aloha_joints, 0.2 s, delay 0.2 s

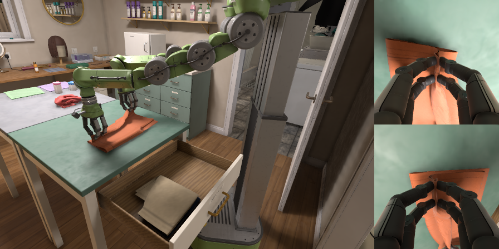R joints -9 50 17 19 150 122 -12, 614 -64 195, -25 17 -95, -90 33 29, 0, tips 19 -10 146, 18 6 147, -18 7 147, -18 -9 147. L joints 2 59 -3 32 140 113 -59, 668 229 181, -9 5 -100, 93 -34 -10, 0, tips 18 8 146, 18 -6 147, -18 -8 146, -18 7 147. Torso joints 758. Base. Camera 212 992 653, 6 -89 -45, -99 -9 5
[0.031, 1.021, -0.050, 0.555, 2.448, 1.964, -1.027, 0.00, 0.018, 0.008, 0.146, 0.018, -0.006, 0.147, -0.018, -0.008, 0.146, -0.018, 0.007, 0.147, -0.150, 0.865, 0.305, 0.329, 2.620, 2.130, -0.211, 0.00, 0.019, -0.010, 0.146, 0.018, 0.006, 0.147, -0.018, 0.007, 0.147, -0.018, -0.009, 0.147, 0.758, 0.000, 0.000, 0.000]

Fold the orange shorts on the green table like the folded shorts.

[0.030, 1.138, -0.143, 0.431, 2.515, 1.826, -0.952, 0.00, 0.019, -0.023, 0.126, 0.018, 0.037, 0.112, -0.018, 0.033, 0.115, -0.018, -0.035, 0.114, -0.160, 1.036, 0.061, 0.301, 2.668, 1.975, -0.133, 0.00, 0.018, 0.021, 0.126, 0.018, -0.037, 0.112, -0.018, -0.036, 0.113, -0.018, 0.036, 0.113, 0.758, 0.000, 0.000, 0.000]
